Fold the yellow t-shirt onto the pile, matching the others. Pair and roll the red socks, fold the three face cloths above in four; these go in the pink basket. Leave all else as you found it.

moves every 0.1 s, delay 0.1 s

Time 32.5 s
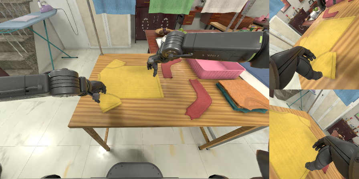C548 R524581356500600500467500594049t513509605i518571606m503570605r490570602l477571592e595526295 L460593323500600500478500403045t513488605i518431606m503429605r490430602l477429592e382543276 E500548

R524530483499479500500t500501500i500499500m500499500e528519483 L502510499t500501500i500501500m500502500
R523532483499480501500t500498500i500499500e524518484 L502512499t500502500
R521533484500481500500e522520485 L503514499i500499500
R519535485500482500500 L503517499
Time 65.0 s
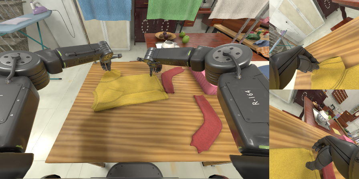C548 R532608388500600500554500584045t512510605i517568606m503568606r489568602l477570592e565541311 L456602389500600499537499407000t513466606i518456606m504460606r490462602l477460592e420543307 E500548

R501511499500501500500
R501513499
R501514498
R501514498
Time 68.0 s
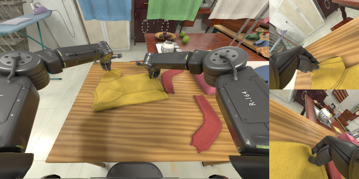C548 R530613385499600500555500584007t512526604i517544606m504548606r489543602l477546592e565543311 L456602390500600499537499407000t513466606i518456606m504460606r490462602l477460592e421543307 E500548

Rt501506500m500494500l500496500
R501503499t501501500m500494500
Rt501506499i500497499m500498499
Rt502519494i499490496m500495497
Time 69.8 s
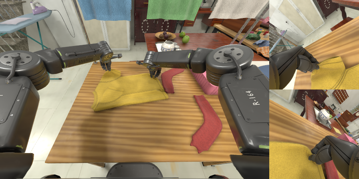C548 R531611384500600500553500585000t513530605i518541605m507541605r489538602l476540592e566541310 L456602389500600499537499407000t513466606i518456606m504460606r490462602l477460592e420543307 E500548

R504490496500496500500
hold
hold
hold
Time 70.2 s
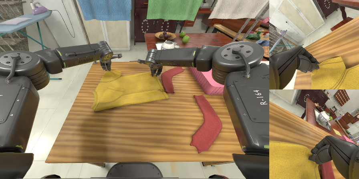C548 R532608384500600500550500587000t513530605i518541605m507541605r489538602l476540592e569539309 L456602389500600499537499407000t513466606i518456606m504460606r490462602l477460592e420543307 E500548

hold
R500498499501498500500 L501495496501501501500
R500497498501495500500 L502490492502501501500
R500496497502491499500 L504483487503502501500
R500495496503487499500 L505479482503503501500
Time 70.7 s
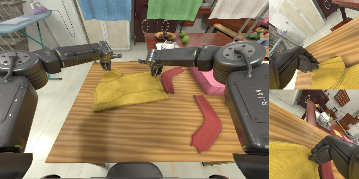C548 R532607383500600501548499588000t513530605i518541605m507541605r489538602l476540592e570538309 L457600388499600500537500407000t513466606i518456606m504460606r490462602l477460592e420543306 E500548

R500495495504485498500 L506477479503504501500
R499495495504484499500 L506477477503504501500
R499495494505483499500 L506480475503505501500
R499495494505483499500 L506482474503505501500
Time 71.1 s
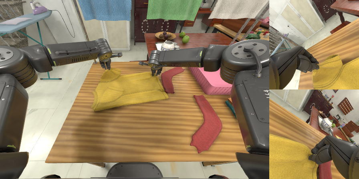C548 R532606383502600505533495594000t513530605i518541605m507541605r489538602l476540592e574537308 L458594383498600504533504406000t513466606i518456606m504460606r490462602l477460592e415539304 E500548

R499496493506482499500 L507484472503506501500e485488489
R499497492506482499500 L506486470503506501500
R499497491506482499500 L507488468503506501500
R499497491506482500500 L507490468503506501500
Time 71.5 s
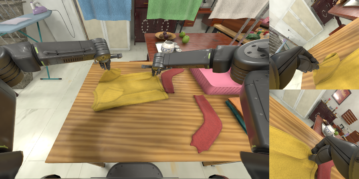C548 R531605381501599511515489598000t513530605i518541605m507541605r489538602l476540592e580536306 L460589374498600508527508404000t513466606i518456606m504460606r490462602l477460592e410535300 E500548

R500498491507482500500 L507493468503506501500e487489489
R500499491507483500500 L507496468503506501500e489486489
R500500491507483501500 L506501467504506501500e489488489
R500501491507484501500 L506505467504506500500e491494491
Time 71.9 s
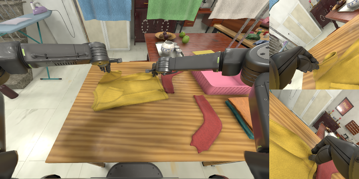C548 R531605379499598518496482598000t513530605i518541605m507541605r489538602l476540592e586536303 L462587365497599512521512403000t513466606i518456606m504460606r490462602l477460592e405532297 E500548

R500501491507485502500 L506508467505506500500
R500502491507485501500 L506511468505506500500
R500502491507485502500 L506512469505506501500
R501502491507485502500e519518491 L506514470505505501500
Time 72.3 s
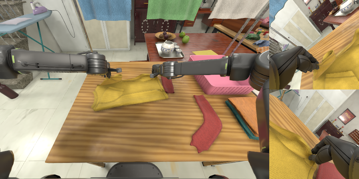C548 R531605377494597525480475595000t513530605i518541605m507541605r489538602l476540592e592537300 L464589355498598518514518403000t513466606i518456606m504460606r490462602l477460592e402531294 E500548

R501502491507486502500e520522490 L506516472505505501500
R501503492507486503500e520523489 L505517473505504501500
R501504492507487503500e520526488 L505519475505504500500
R501505493507487503500e517528489 L504521476505504500500
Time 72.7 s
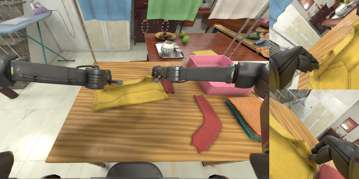C548 R531606375488594531467467589000t513530605i518541605m507541605r489538602l476540592e598543297 L466594347497597523509523403000t513466606i518456606m504460606r490462602l477460592e399533293 E500548

R501506492507487503500e517528488 L504524477505504500500
R501506493507488503500e514528488 L504526479505504500500e499514503
R500505494506489503500e511523489 L503523482505503501500e502516505
R501504495505491503500e508519492 L503519486504503500500e503513505
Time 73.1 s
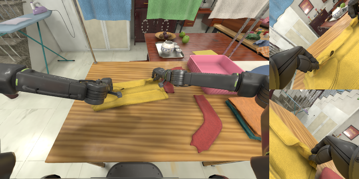C548 R531607373481592535457460581000t513530605i518541605m507541605r489538602l476540592e603550293 L467601341499596529505529404000t513466606i518456606m504460606r490462602l477460592e399537294 E500548

L502512491
L501507495501501500500
hold
hold
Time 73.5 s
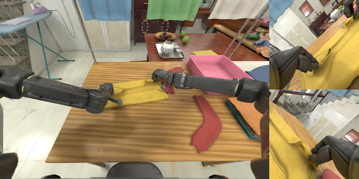C548 R531609372477590537452456576000t513530605i518541605m507541605r489538602l476540592e606556291 L468606338499595531503531405000t513466606i518456606m504460606r490462602l477460592e399541295 E500548

hold
hold
hold
hold
L499500500
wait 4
Rt503531485i497482491m498492495r500502500l500501500 Lt504466482i498519491m500510494r500499500l499499500
Rt501517493i499495497m497501498r500506500l498507501 Lt502482492i499507497m499499498r499491501l498493501
Rt500495499i500513501m497515500r498520501l499518501 Lt500508499i500488501m499485500r499481502l498479501
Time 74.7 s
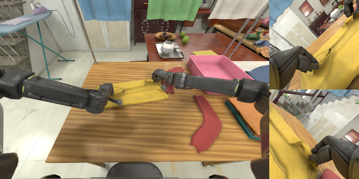C548 R531609372477590537452456576000t513530605i518541605m507541605r489539602l476541592e606556291 L468606338499595531503531405000t513466606i518456606m504460606r490461602l477460592e399541295 E500548

Rt499484500i500519501m497521500r499522501l501523500 Lt500517499i500482499m500481499r500477500l500479500
Rt500481500i499522499m498519500r500516500 Lt500523499i500482498m500483499r500482500l502483499
Rt500487501i499514499m499511500r502507499 Lt500516499m500488499r501491499
Rt500496500i500506499m500504500r501505499l501504499 Lt500507500i500496500m500494500l501495499
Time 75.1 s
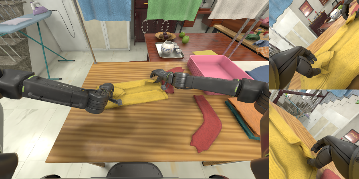C548 R531609372477590537452456576032t513516604i518561605m503562605r489560603l477564592e606556291 L468606338499595531503531405029t513482604i518438605m503441605r489437603l476437592e399541295 E500548

hold
Rl500501500 Ll500499500
Ri500499500
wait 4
R500499498499500499500
R500499497497500498500 L501499497497500500500
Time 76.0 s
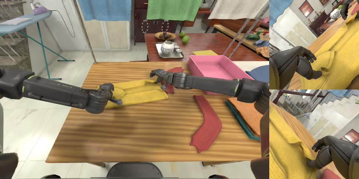C548 R531609372477590537452456576036t513515604i518563605m504564605r489564602l477566592e606556291 L468606338499595531503531405036t513485605i518437605m503437605r490436602l477434592e399541295 E500548

R500499494494500495500e495485506 L501499494494500500500
R501500490489500493500e493475507 L502499490490500500500e501497499
R502499487486500490500 L501499487487500499500e499492497
R505498484484500489500 L501499485486500499500
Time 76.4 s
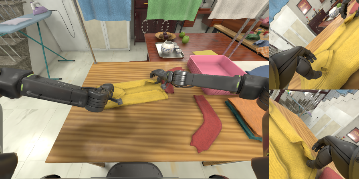C548 R531609370481593530451464579036t513515604i518563605m504564605r489564602l477566592e605552292 L468606336499597525503525403036t513485605i518437605m503437605r490436602l477434592e399541295 E500548

R508498481483500489500e489461505 L500498484485500499500
R511498477483500489500e493469501 L500498482485500499500
R512498475484500490500 L499497482485500500500
R510498476485500491500 L499495484486501500500
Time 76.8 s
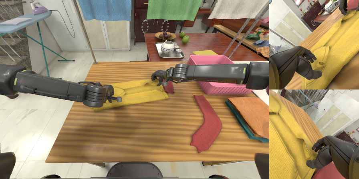C548 R534609364492599514448484584036t513515604i518563605m504564605r489564602l477566592e602541293 L468606331500600509504509400036t513485605i518437605m503436605r490436602l477434592e399538293 E500548

R507497479488499492500 L497493488488502500500
R504495484492499495500 L496491493492504500500
R501491488495498497500 L493489496495506500500
R498487490498498499500 L490485499497507500500
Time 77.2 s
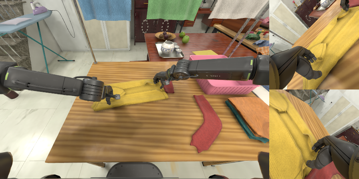C548 R537608358500600502446498584036t513515604i518563605m504564605r489564602l477566592e602535292 L467604327500600497501497400036t513485605i518437605m503436605r490436602l477434592e397535291 E500548

R495482492 L486482500497508500500
R492478493500498500500 L483479500498508500500
R489473494500498500500 L480476501498509500500
R485469495500498500500 L477473501498508500500
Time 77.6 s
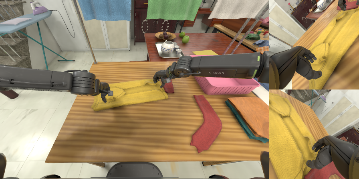C548 R535603356500600501445500583036t513515604i518563605m504564605r489564602l477566592e602532291 L463599328499600494493494400036t513485605i518437605m503436605r490436602l477434592e392534286 E500548

R483468496500498500500 L476472502498508500500e480494471
R483471498500498500500 L478475502498507500500e484495475
R487478498 L483480501
R492485499 L489487500499503500500
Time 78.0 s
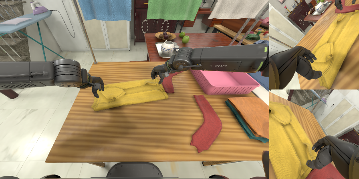C548 R531593355500600500443500582036t513515604i518563605m504564605r489564602l477566592e601528291 L456591328499600492485492401036t513485605i518437605m503436605r490436602l477434592e386532277 E500548

L495493500
hold
hold
hold
hold
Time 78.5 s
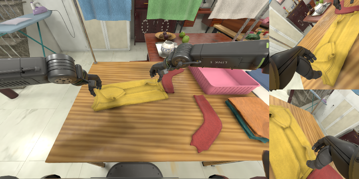C548 R529591355500600500443500582036t513515604i518563605m504564605r489564602l477566592e600527291 L454588329499600492483492402036t513485605i518437605m503436605r490436602l477434592e384532274 E500548

B499493500
R500500499 B498478499
B497462499
B496452498
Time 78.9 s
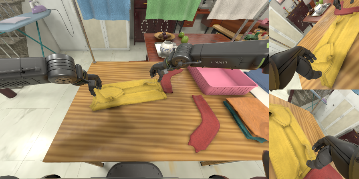C548 R530591355501600500443500582036t513515604i518563605m504564605r489564602l477566592e600527291 L455589329500600492483492402036t513485605i518437605m503436605r490436602l477434592e384532274 E500548

B495451498
B496459498
B498475499
hold
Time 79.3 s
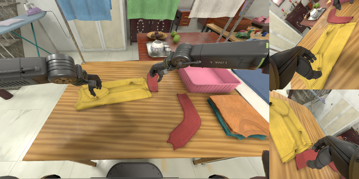C548 R528591355499600500443499582036t513515604i518563605m504564605r489564602l477566592e596527292 L453588329498600492483492402036t513485605i518437605m503436605r490436602l477434592e380532274 E500548

hold
hold
hold
hold
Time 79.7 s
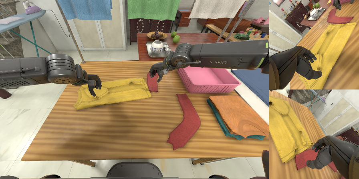C548 R529591355501600500443500582036t513515604i518563605m504564605r489564602l477566592e601527291 L454589329499600492483492402036t513485605i518437605m503436605r490436602l477434592e385532274 E500548

hold
hold
hold
hold
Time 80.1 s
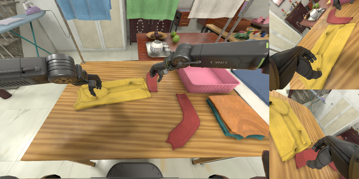C548 R529591355500600500443500582036t513515604i518563605m504564605r489564602l477566592e600527291 L454588329499600492483492402036t513485605i518437605m503436605r490436602l477434592e384532274 E500548

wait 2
Re504513502
Re508527503
Re512539503
Re511543503
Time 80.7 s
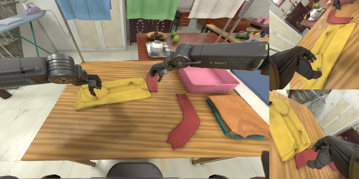C548 R529591355500600500442500582036t513515604i518563605m504564605r489564602l477566592e601529292 L454588329499600492483492402036t513485605i518437605m503436605r490436602l477434592e384532274 E500548

Re507545504
Re505544503
Re504544502 Lt500502500i500498500m500498500r500498500l500498500
R502498499 L495499502500503500500t500505500i500494500m500494500r500494500l500495500
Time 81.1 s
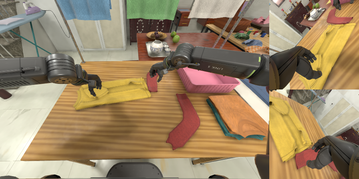C548 R529591355500600500442500582036t513515604i518563605m504564605r489564602l477566592e604542292 L454588329499600492483492402036t513485605i518437605m503436605r490436602l477434592e384532274 E500548

R504496499 L490499506501507500500m500495500l500495500
R506494499 L482500511501512499500
R508492498 L475501514501517499500i500499500
R511490498 L471502517502520499500
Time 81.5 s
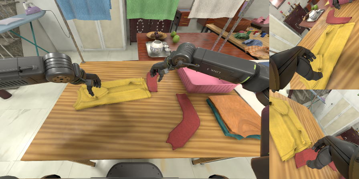C548 R530590355500600500443500582036t513515604i518563605m504564605r489564602l477566592e605550292 L452588330498600492477492403046t513490605i518431605m503431605r490431602l477429592e382533272 E500548

R513489498 L470503518502521499500
R515488498 L471504517503521499500
R517488497 L472504516502522499500
R517488497 L473505514502522499500
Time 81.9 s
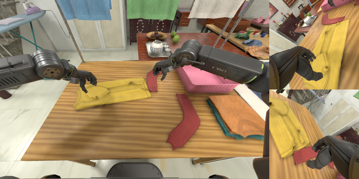C548 R533587354500600501443500582036t513515604i518563605m504564605r489564602l477566592e607549290 L443589336498600494457494410047t513490605i518431605m503431605r490430602l477429592e378538267 E500548

R519488496 L475506513502522499500
R519488496 L477507511503522499500
R520488496 L479507509503522499500
R521488496 L481508507503522499500
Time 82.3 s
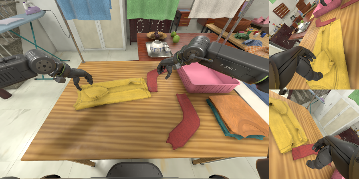C548 R539584354500600500443500582036t513515604i518563605m504564605r489564602l477566592e610548287 L435591340498600496437496422047t513490605i518431605m503431605r490430602l477429592e377541264 E500548

R522488496 L483509506503522499500e501505504
R523488496 L485510504502522499500e502504506
R523488496 L487511502502522499500e503503508
R524488495 L489514500502523499500
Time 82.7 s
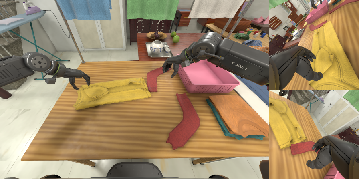C548 R545580353500600500443500582036t513515604i518563605m504564605r489564602l477566592e613547283 L429594343499600499421499439047t513490605i518431605m503431605r490430602l477429592e377543265 E500548

R526488494 L490518499501523499500
R528488494 L491524499501523500500
R530488493 L492529498500522500500
R527489494e509510487 L495528498500519500500
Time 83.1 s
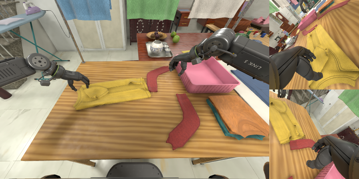C548 R553577351500600501443500582036t513515604i518563605m504564605r489564602l477566592e617547278 L426600343500600500408500460047t513490605i518431606m503431605r490430602l477429592e378545267 E500548

R524491494500501501500e506519491 L497524497500515500500e505508511
R517495495e503520496 L498515497500510500500e504503508
L499508498e503501506
R505499498
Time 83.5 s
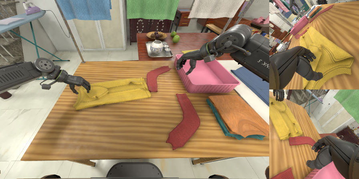C548 R560574350499600501443499582036t513515604i518563605m504564605r489564602l477566592e619550274 L425607342500600500403500477047t513490605i518431605m503431605r490430602l477429592e379548271 E500548

hold
hold
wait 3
L501501499
L501505499
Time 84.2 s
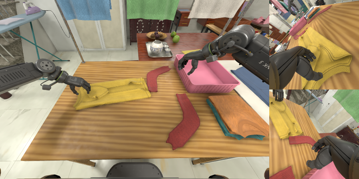C548 R562574350499600500443499582036t513515604i518563605m504564605r489564602l477566592e619552274 L424608342500600500402500479047t513490605i518431606m503431605r490430602l477429592e379548272 E500548

L501509499
L501512499
L501513499501501501500
L501513500
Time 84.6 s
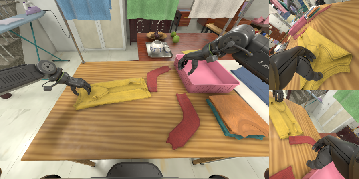C548 R562574350499600500443499582036t513515604i518563605m504564605r489564602l477566592e619552274 L424611342500600500402500479047t513490605i518431606m503431605r490430602l477429592e380548272 E500548

L500511500
L500507499500500500500
L499505499m500498501
L499503499
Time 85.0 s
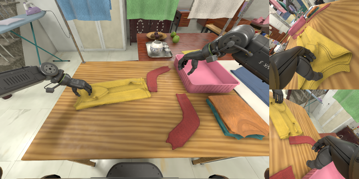C548 R562574350499600501443499582036t513515604i518563605m504564605r489564602l477566592e619552275 L425613343500600501402500480045t513490605i518432605m503432605r490430602l477429592e380550273 E500548

L499502499i500498500m500497501
hold
Li499498500m500497501
R500499499 Lm500497501
hold
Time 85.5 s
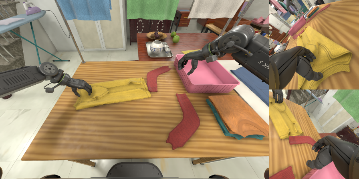C548 R562574350499600500443499582036t513515604i518563605m504564605r489564602l477566592e619552275 L425613343501600501402501480046t513490605i517431605m503432605r490430602l477429592e380550273 E500548

Lm500497501
Li500498500m500496501
hold
Li500498501
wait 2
Lm500497501
L501502500t500495500i500503500m500504501r500505500l500504500
L502502500m500505500
L504502500t500495500i500505500m500505500r500505500l500504500
L504502500t500496500i500506500m500505500r500506500l500504500
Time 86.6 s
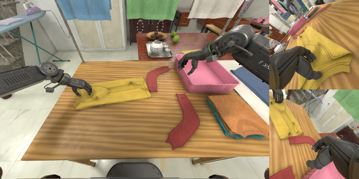C548 R562574350499600500443499582036t513515604i518563605m504564605r489564602l477566592e619552274 L425612343501600501402501480040t513487605i518434606m503434605r490435603l477433592e380549273 E500548

L504502500t500496500i500506500m500505500r500505500l500504500
L504502500t500496500i500506500m500505500r500506500l500504500
L504502500t500496500i500507500m500505500r500506500l500504500
L504502500t500496500i500507500m500504501r500506500l500504500
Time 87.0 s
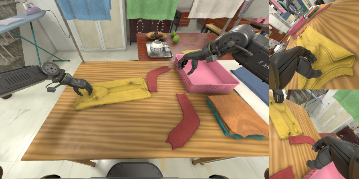C548 R562574350499600500443499582036t513515604i518563605m504564605r489564602l477566592e619552274 L427612343500600500402500480030t513482605i518440606m503440605r490441603l477437592e380549273 E500548

L504503500t500495500i500507500m500504501r500506500l500504500
L504503500t500495500i500507499m500505500r500506500l500505500
L503502500t500495500i500508499m500505500r500506500l500505500
Lt500495500i500507500m500505500r500506500l500506500
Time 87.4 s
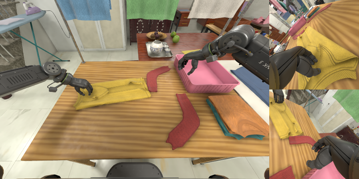C548 R562574350499600501443499582036t513515604i518563605m504564605r489564602l477566592e619552274 L428612344500600500402500480018t513477605i518447606m503446605r490449603l477443592e380549274 E500548

L500502499t500495500i500506500m500504500r500506499l500506500
Lt500495500i500506500m500504501r500506499l500506500
Lt500494500i500508499m500505500r500506500l500506500
Lt500494500i500507499m500505500l501506500
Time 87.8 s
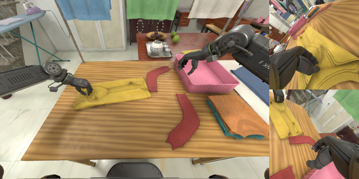C548 R562574350499600500443499582036t513515604i518563605m504564605r489564602l477566592e619552274 L429612344500600500402500480006t513471605i518453606m503452605r490456602l476450592e381549274 E500548

Lt500494500i500507498m500505500r500505500l501506500
Lt500493499i499506498m500505500l500506500
Lt500491499m500505500l500505499
Lt500494499i499501500m500506500
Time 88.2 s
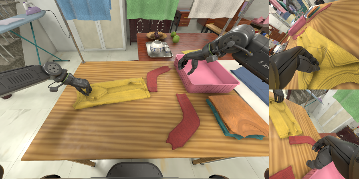C548 R562574350499600500443499582036t513515604i518563605m504564605r489564602l477566592e619552274 L429612344500600501402500480000t513469606i518458606m503456606r490461602l476457592e381549274 E500548

Lt501487496i499504498m500503498
Lt503475490i499511495m501507496l500501500
Lt504464482i498517492m501510494
Lt504464480i498516492
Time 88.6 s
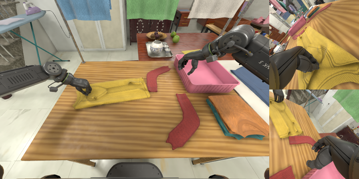C548 R562574350499600500443499582036t513515604i518563605m504564605r489564602l477566592e619552274 L429612344500600501402500480000t513466605i518461604m503456606r490462602l477460591e381549274 E500548

hold
Lt506466481m503512494
hold
Li498515492
Lt506467482
L500497499
L501493499
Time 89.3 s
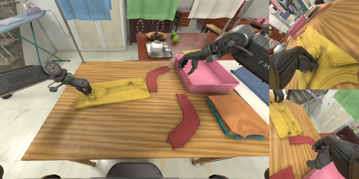C548 R562574350499600500443499582036t513515604i518563605m504564605r489564602l477566592e619552274 L429612344500600501402500480000t511462605i518462604m502455606r490462602l477460591e381549274 E500548

L502486500
L505476500
L507469501m503515493
L510465501499500501500
